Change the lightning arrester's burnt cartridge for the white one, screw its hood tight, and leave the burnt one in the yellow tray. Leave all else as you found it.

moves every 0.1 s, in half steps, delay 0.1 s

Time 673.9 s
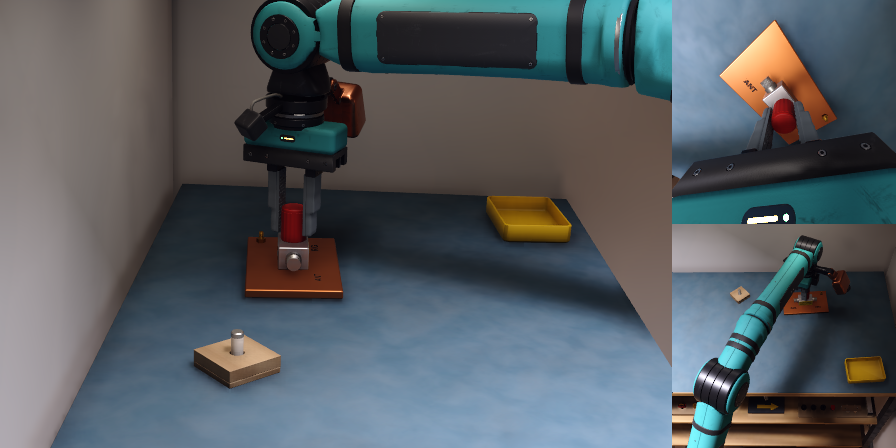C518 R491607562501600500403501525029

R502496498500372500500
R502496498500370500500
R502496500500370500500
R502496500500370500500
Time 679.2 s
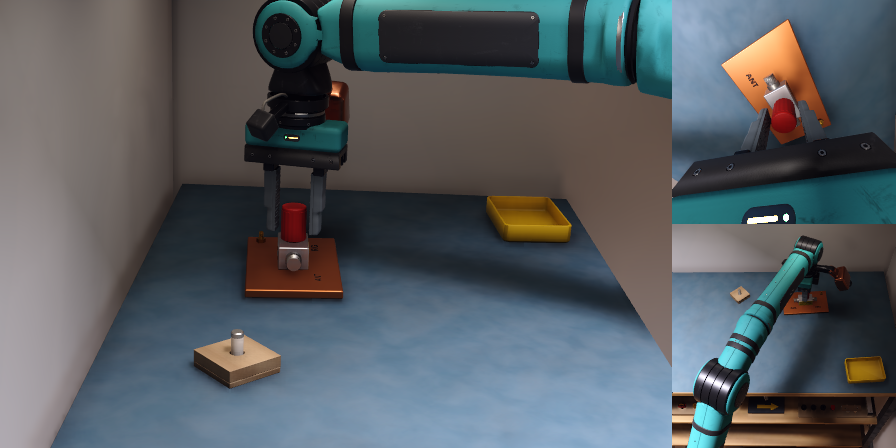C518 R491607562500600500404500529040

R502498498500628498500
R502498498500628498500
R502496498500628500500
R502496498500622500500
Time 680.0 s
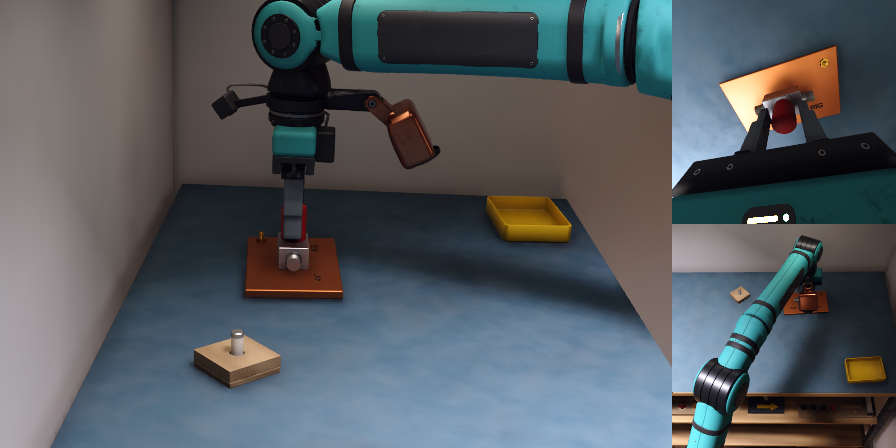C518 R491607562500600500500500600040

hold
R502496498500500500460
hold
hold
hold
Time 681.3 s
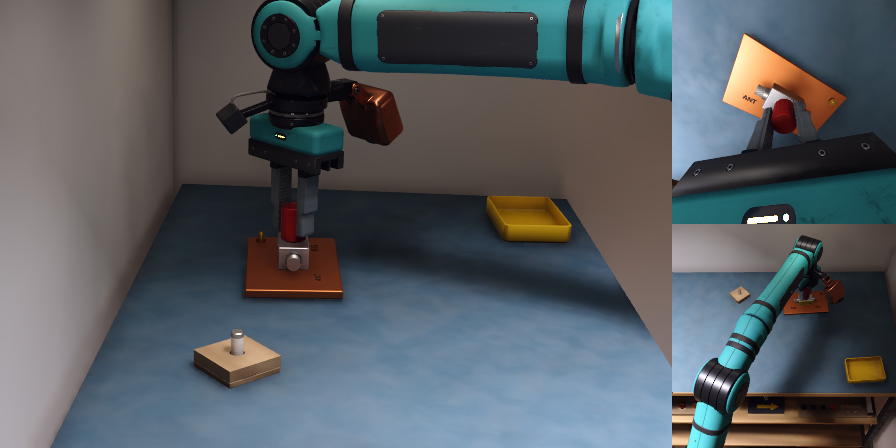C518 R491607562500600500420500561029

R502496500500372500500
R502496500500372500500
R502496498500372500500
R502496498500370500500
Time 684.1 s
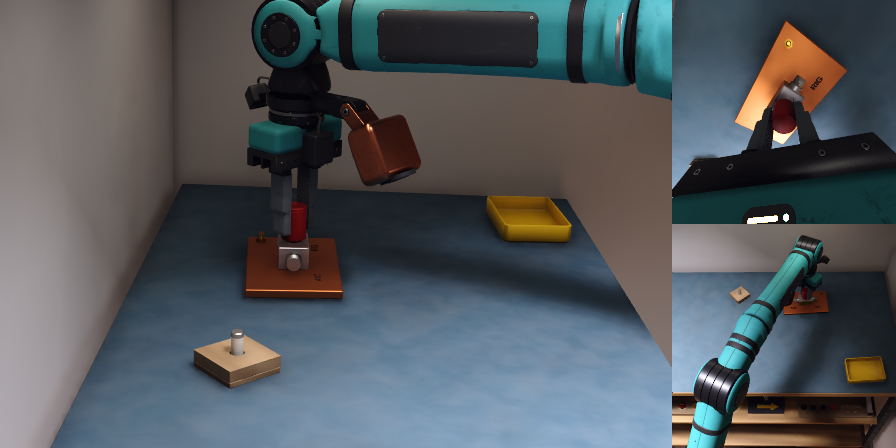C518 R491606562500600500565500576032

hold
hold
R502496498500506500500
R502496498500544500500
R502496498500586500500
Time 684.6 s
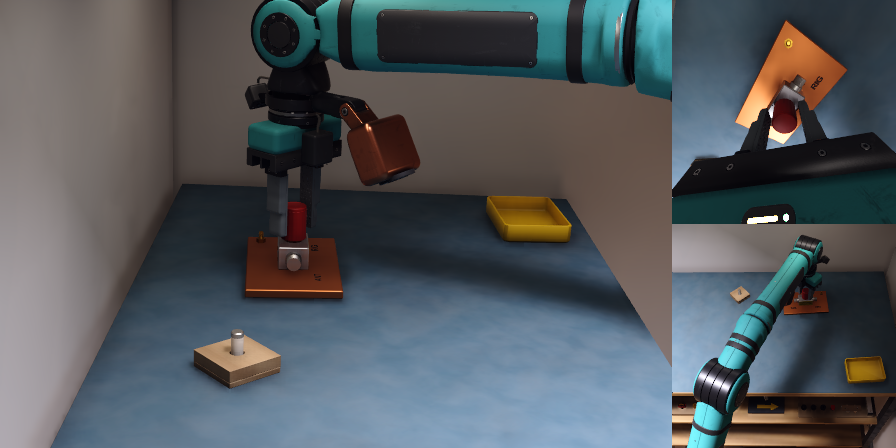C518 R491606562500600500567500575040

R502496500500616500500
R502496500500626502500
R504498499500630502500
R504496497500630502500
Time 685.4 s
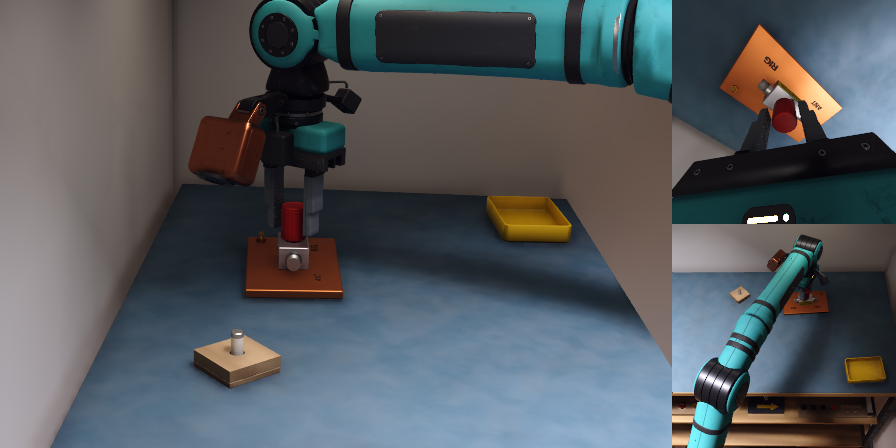C518 R491606562501600500580499440040

R504496499500630502500
R502496498500630502500
R502496498500628502500
R502496498500628500500
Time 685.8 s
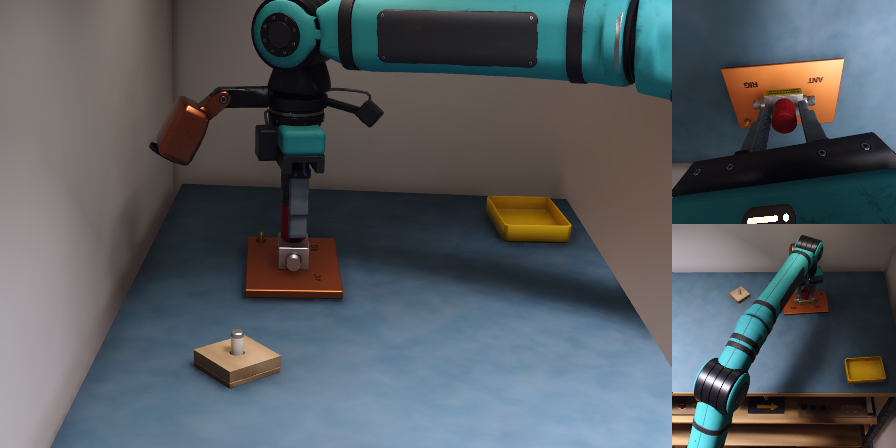C518 R491606562500600500512500401040

R502496498500628500500
R502498498502630500500
R502496498502630500500
R502496498502630500500
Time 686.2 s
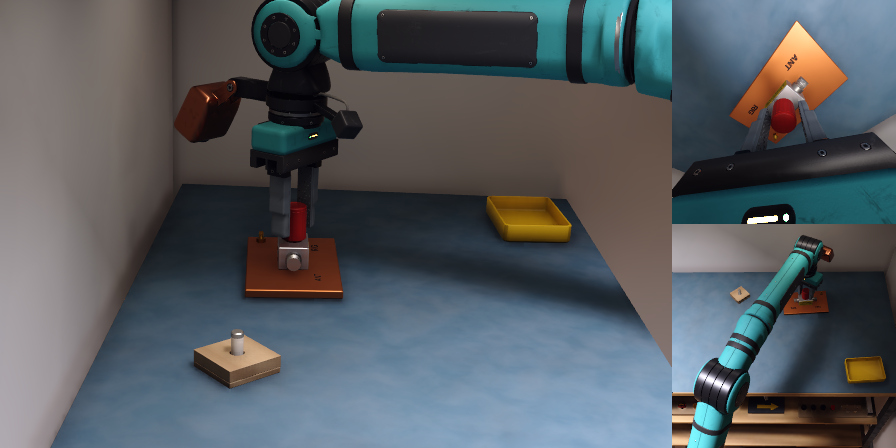C518 R491606562500600500438500422040

R502496500500628500500
R502496500500628500500
R502496500500628500500
R502496498502630500500
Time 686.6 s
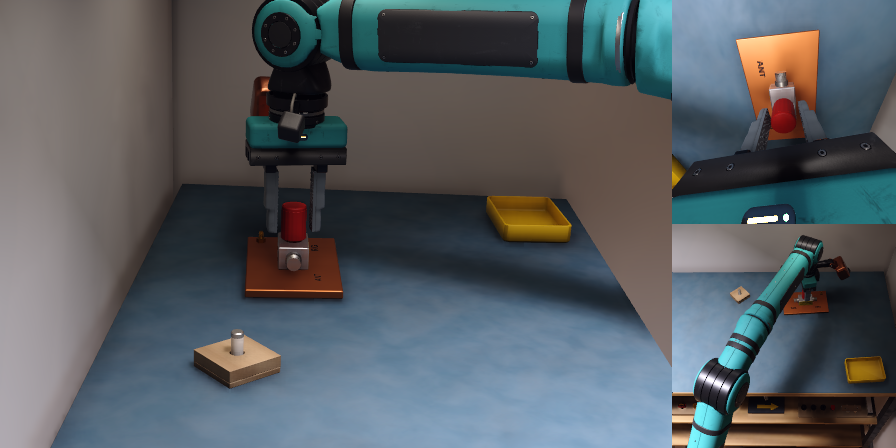C518 R491606562500600500401500490040

R502498498500630498500
R502496498500630498500
R502496498500628500500
R502496498500628500500
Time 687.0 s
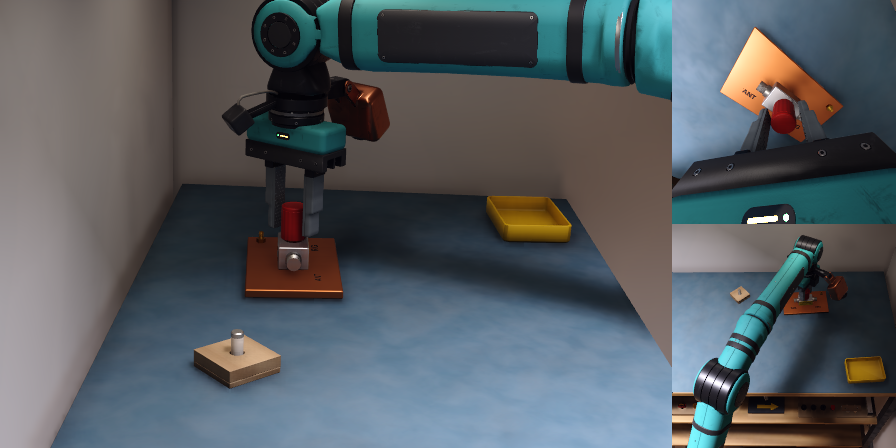C518 R491606562500600500423500564040

R504496497500628500500
R502498500500622498500
R502498500500586498500
hold
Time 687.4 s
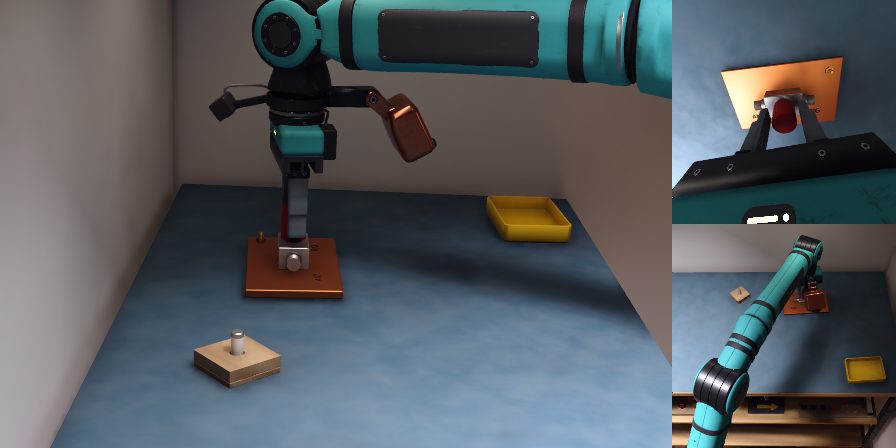C518 R491606562500600500489500599040

hold
hold
hold
R502496498500500502460
hold
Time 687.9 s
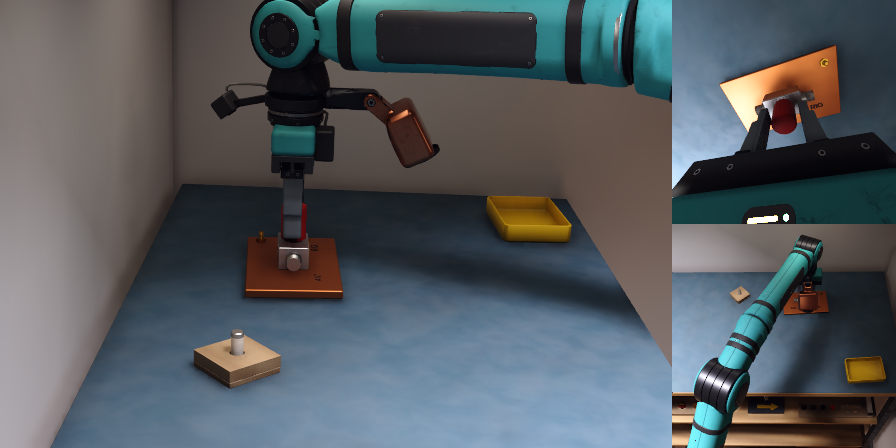C518 R491606562501600500500500600040

hold
hold
R504496497500492500500
R504496497500456500500
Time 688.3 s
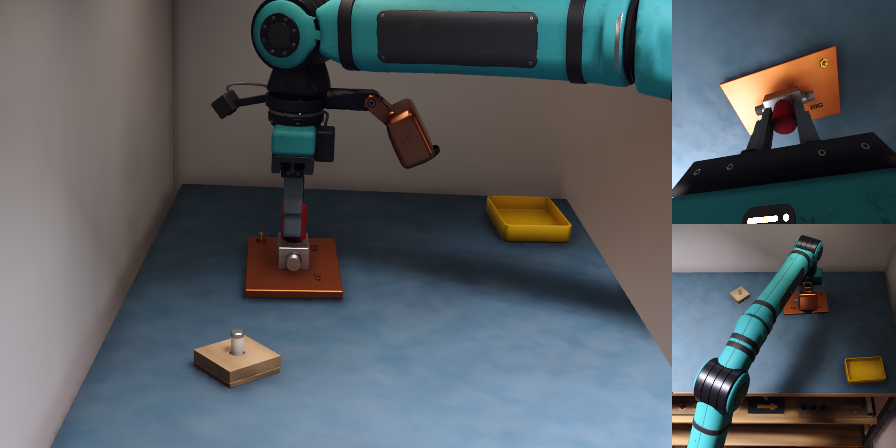C518 R491606562500600500500500600029

R504496497500414500500
R504496497500384500500
R504494497500372500500
R504496497500370500500
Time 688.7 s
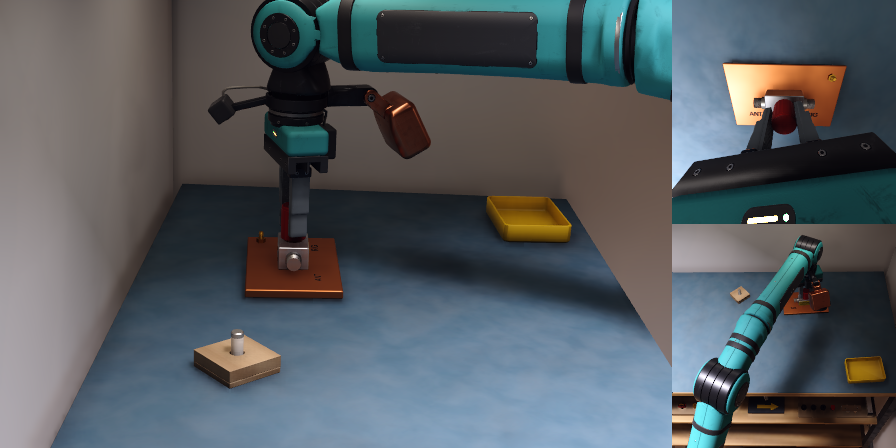C518 R491606562500600500460500592029

R504496497500370500500
R502496498500370500500
R502496500500370500500
R502496500500370500500
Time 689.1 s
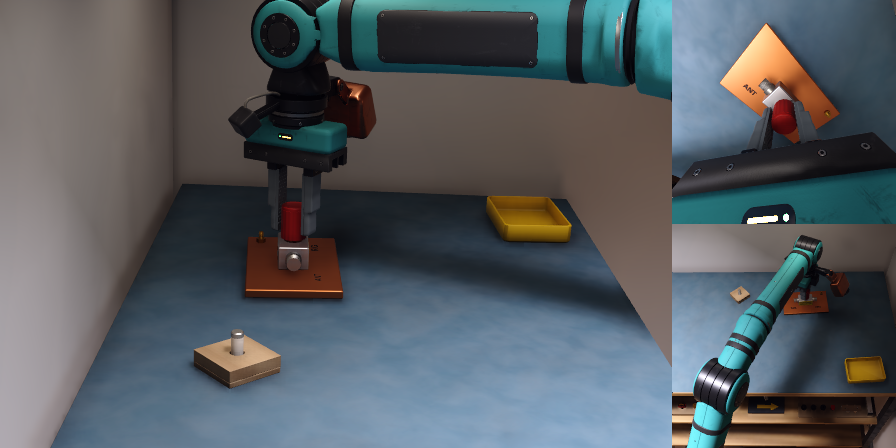C518 R491606562500600500406500535029

R502496500500370500500
R502494500500370500500
R502494500500372500500
R502496500500372500500
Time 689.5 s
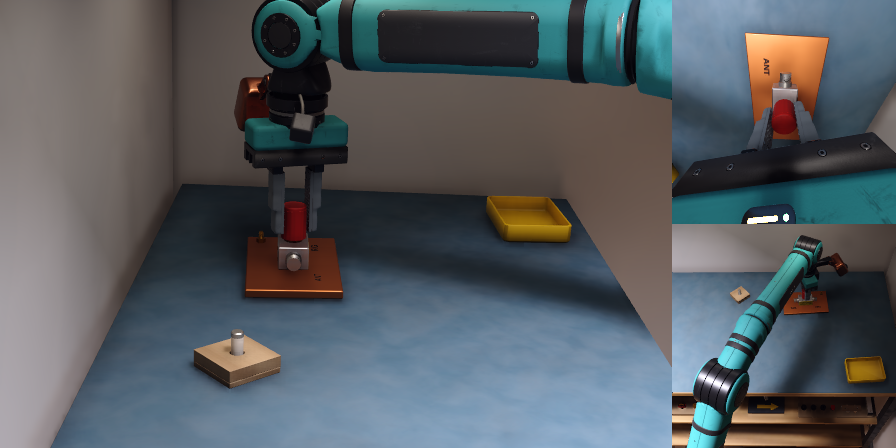C518 R491606562500600500410500457029

R502496500500370500500
R502496500500370500500
R502496500500370500500
R500496498500372500500
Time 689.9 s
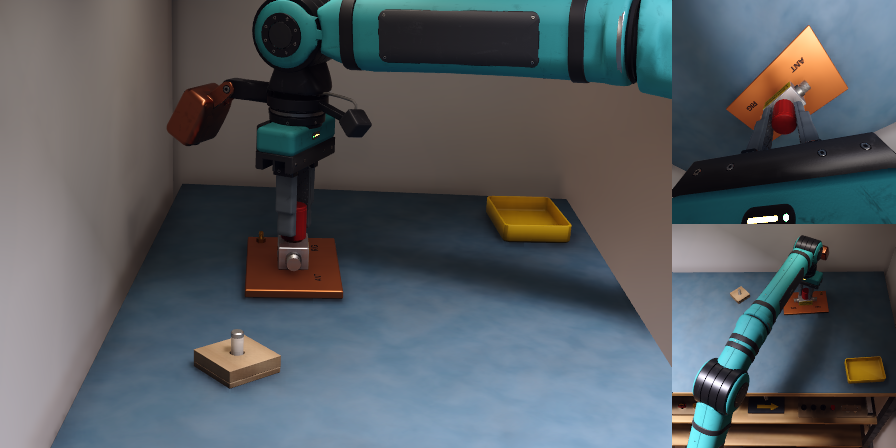C518 R491606562500600500468500405029

R500496498500372500500
R500496498500370500500
R500494498500370500500
R500496498500370500500
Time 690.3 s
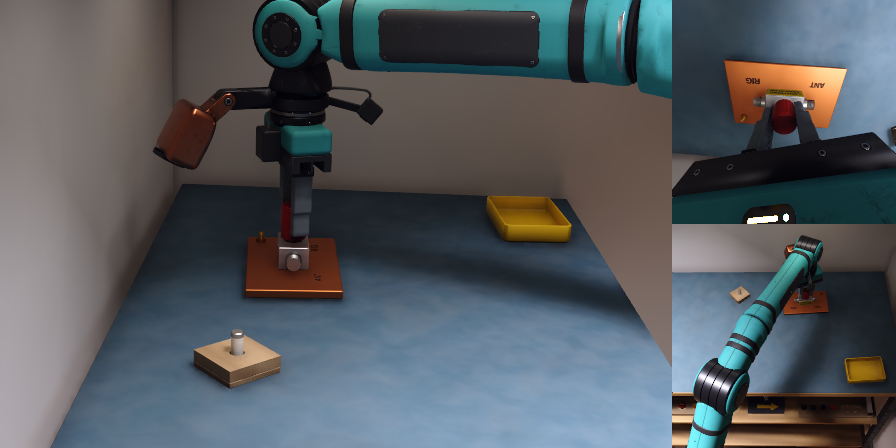C518 R491606562500600500545500411029

R500496498500372500500
R502496498500372500500
R502496498500370500500
R502496498500370500500
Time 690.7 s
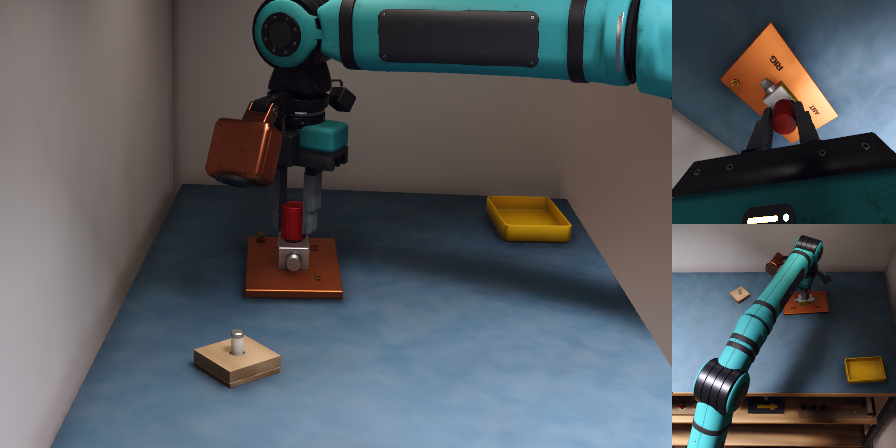C518 R491606562500600500595500470029

R502496498500370500500
R502496498500372500500
R502496498500378500500
R502496498500416500500
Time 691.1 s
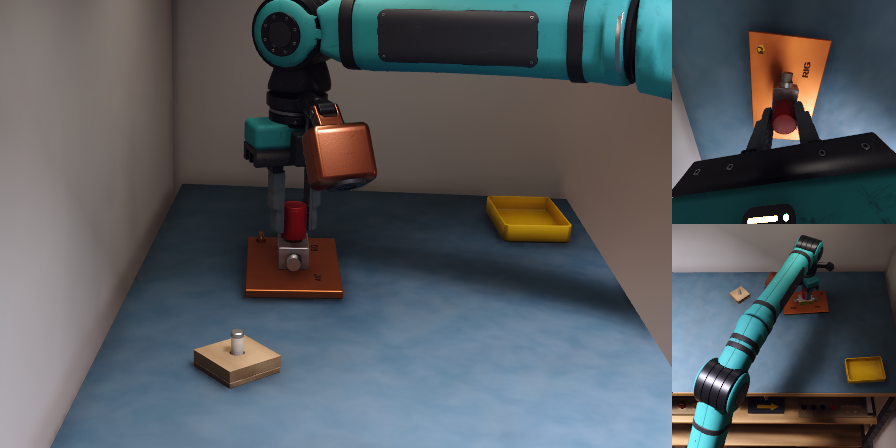C518 R491606562500600500588500547029

R502496498500456500500
hold
hold
hold
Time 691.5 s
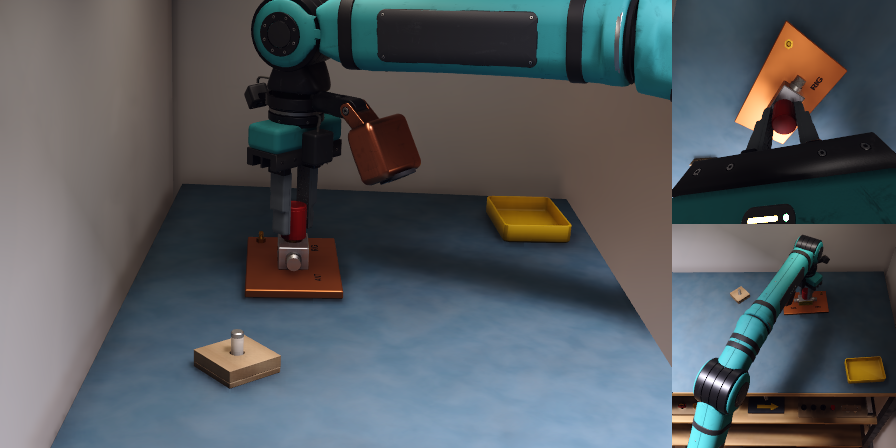C518 R491606562500600500564500577029

R502496498500500500511
hold
hold
hold
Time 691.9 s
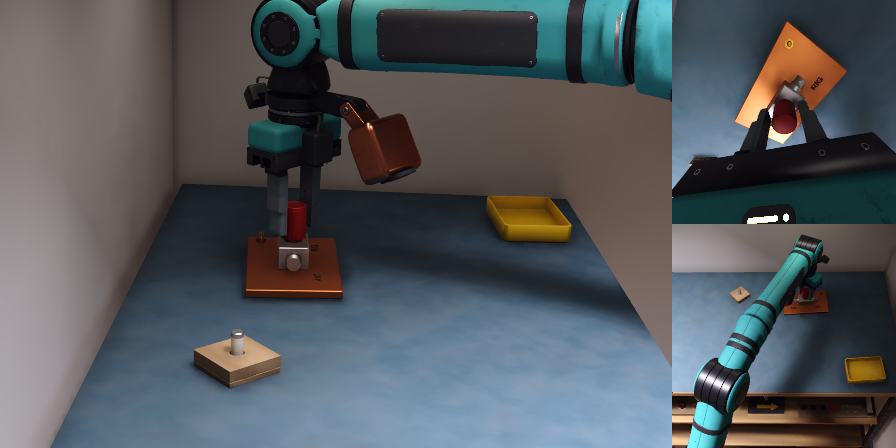C518 R491606562500600500564500577040

R504496497500508500500
R504496497500546500500
R502496498500588500500
R502496500500616500500
R502496500500626500500
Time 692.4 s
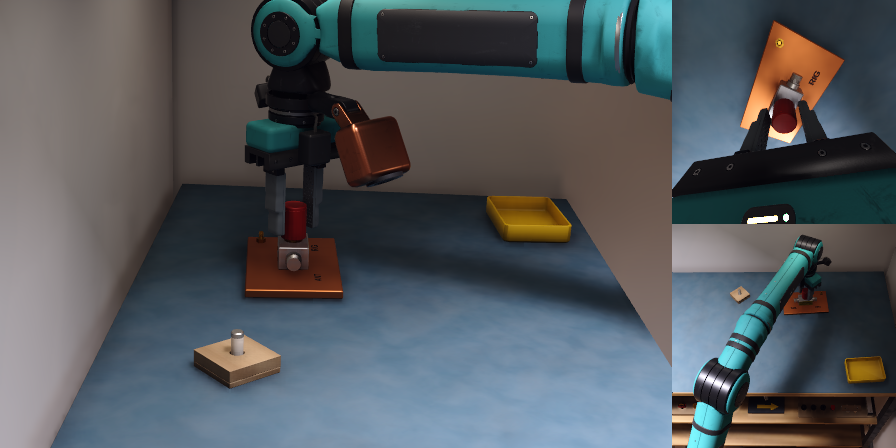C518 R491606562500600500580500560040

R502496500500628502500
R502496498500630502500
R502496498500630502500
R502496498500630500500
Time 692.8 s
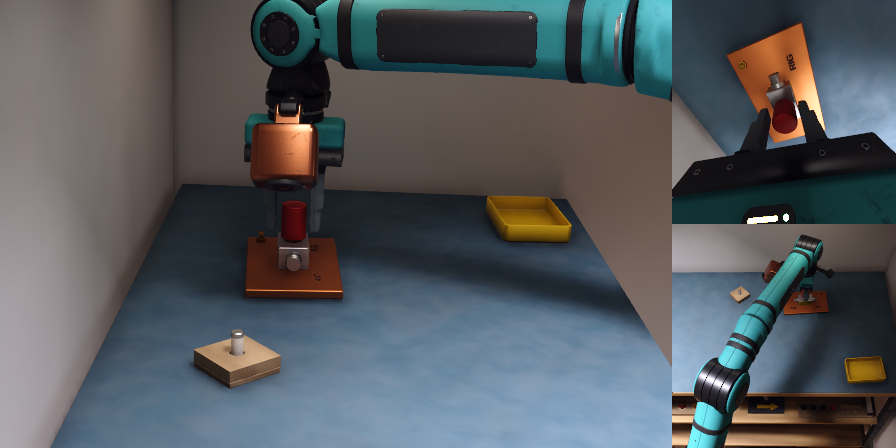C518 R491606562500600500599500486040

R504496497500630500500
R504496497500628502500
R504496499500628502500
R502496500500628502500
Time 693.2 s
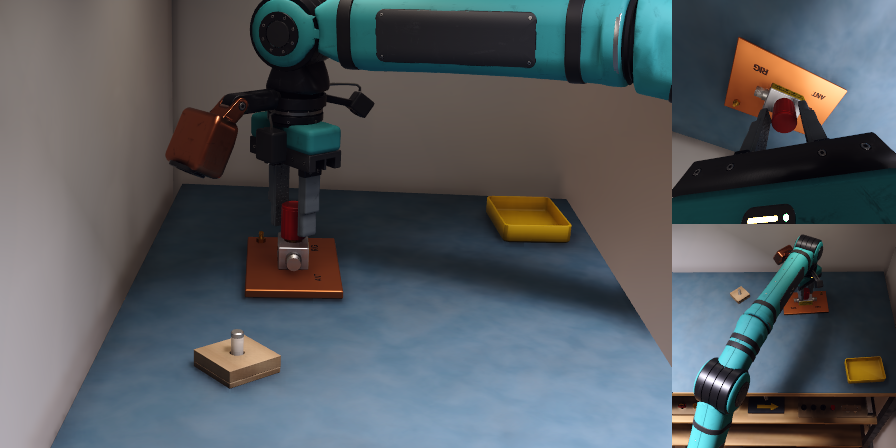C518 R491606562500600500558499419040

R502498500500630500500
R502498498502630500500
R502496498502630500500
R502496498502628500500
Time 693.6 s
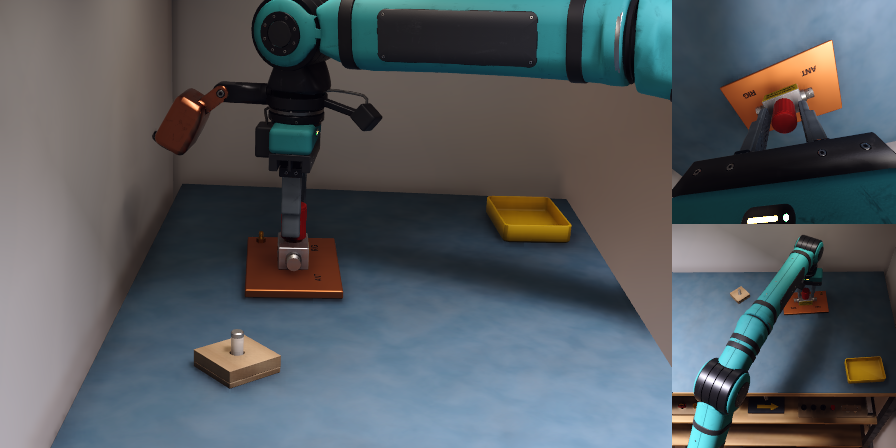C518 R491606562500600500483500402040

R502496498500628500500
R502496498500628500500
R502496498502630500500
R502496498502630500500
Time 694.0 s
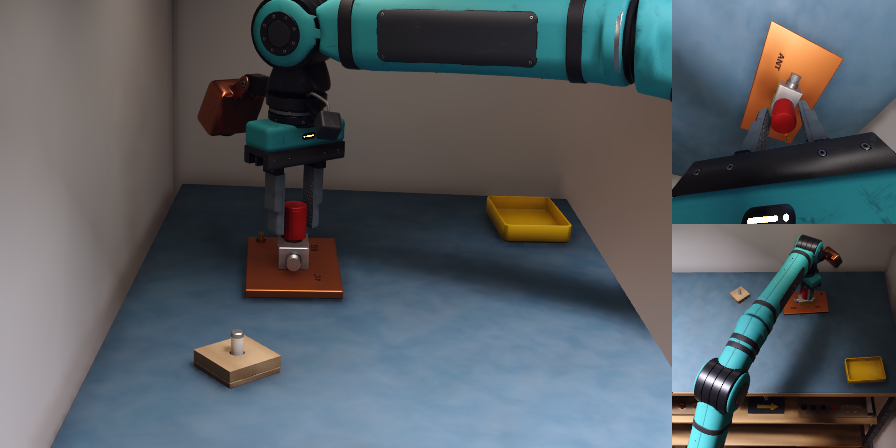C518 R491606562500600499418500443040

R502496498502630500500
R504496499500628500500
R504496499500628500500
R502496500500628500500
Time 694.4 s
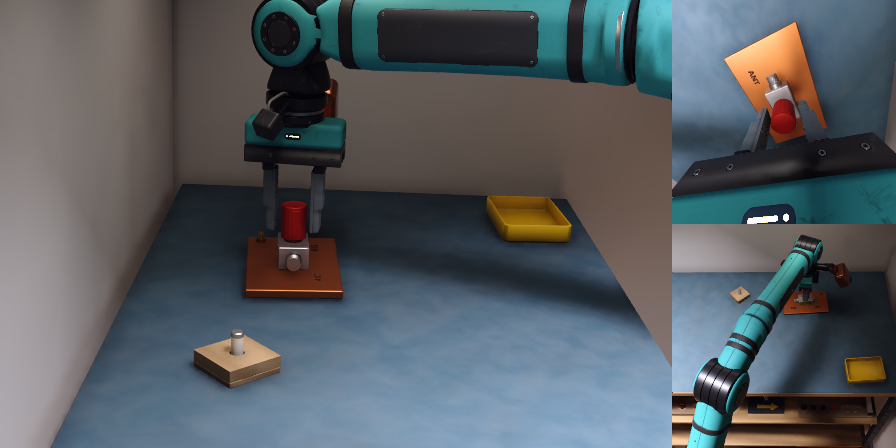C518 R491606562500600500402500520040

R502496498500630500500
R502498498500630498500
R502496498500630498500
R502496498500622500500
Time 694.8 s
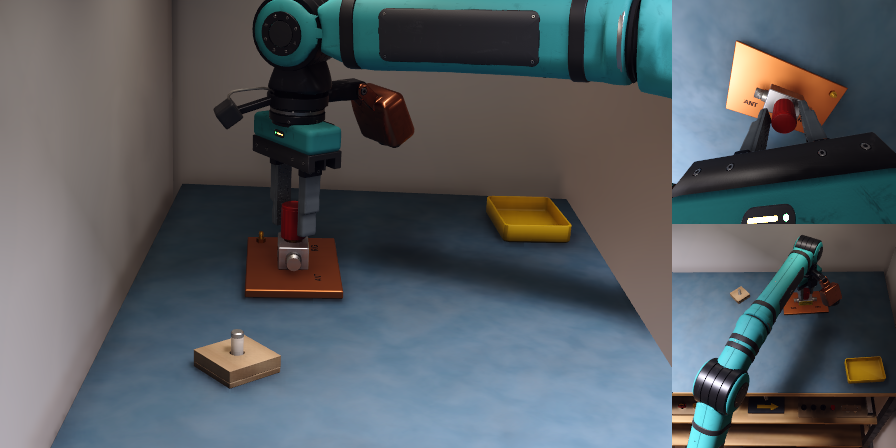C518 R491606562500600500446500584040

R502496498500584500500
R502496500500542500500
R502498500
hold
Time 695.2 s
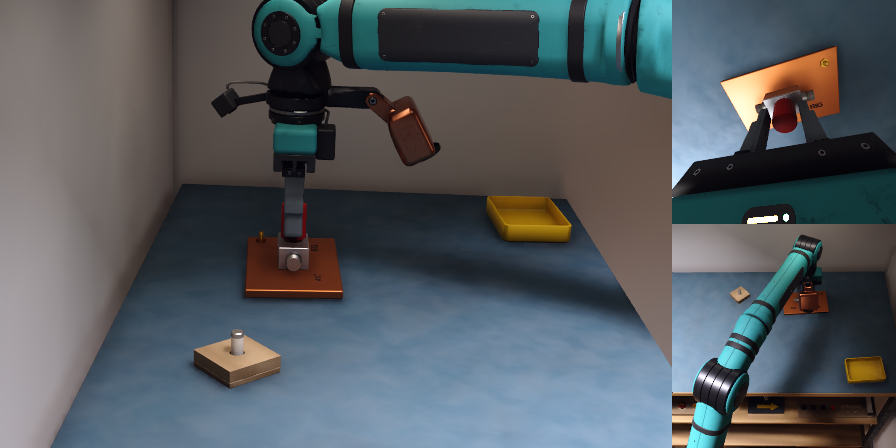C518 R491606562500600500499500600040

hold
R502496498500498500460
R502496498
hold
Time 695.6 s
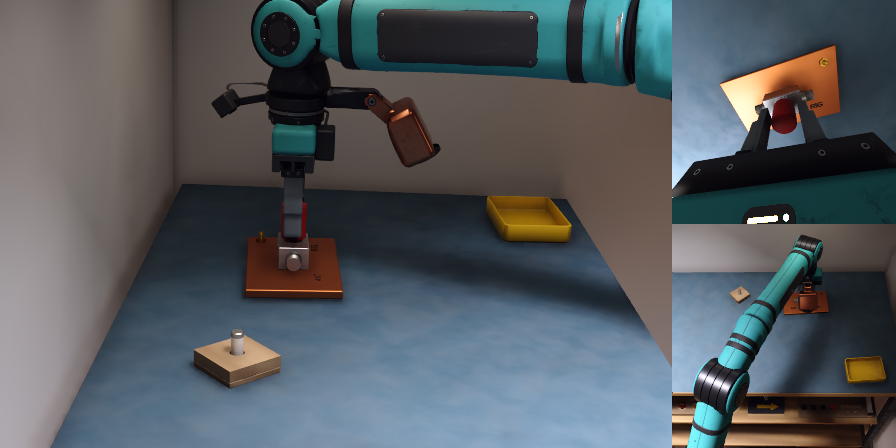C518 R491606562500600500500500600029

hold
R502496498500494500500
R502496498500456500500
R502496498500412500500
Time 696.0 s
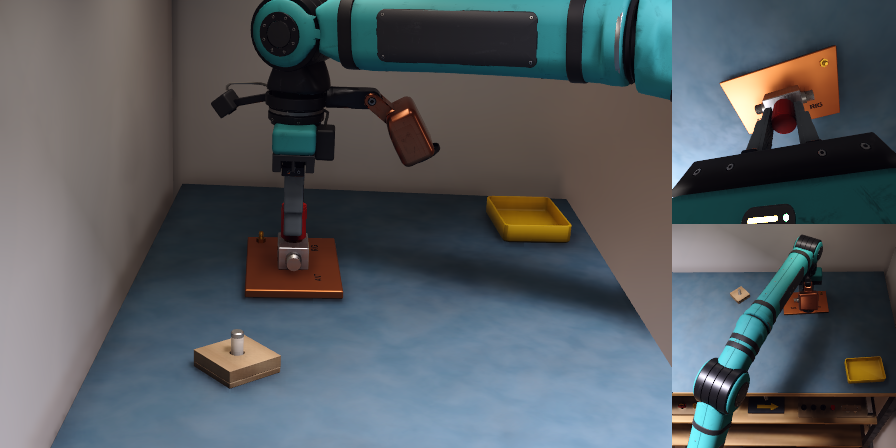C518 R491606562500600500497500600029

R502496498500380500500
R502496498500370500500
R502496498500368500500
R502496498500368500500
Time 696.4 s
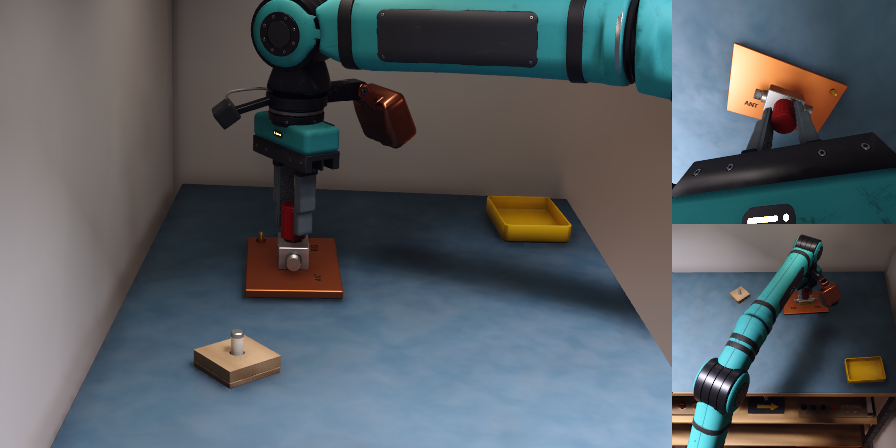C518 R491606562500600500433500574029

R502496498500368500500
R502496498500368500500
R502496498500368500500
R502496498500368500500
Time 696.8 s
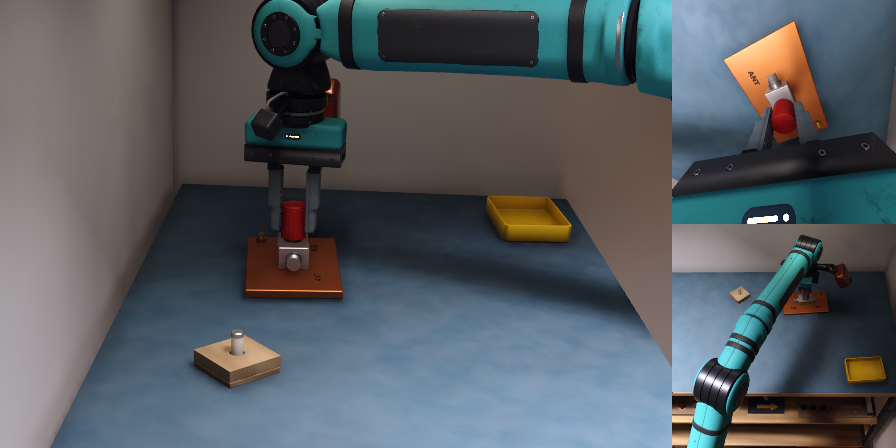C518 R491606562500600500400500502029

R502496498500368500500
R502496498500368500500
R502496500500368500500
R502496500500368500500
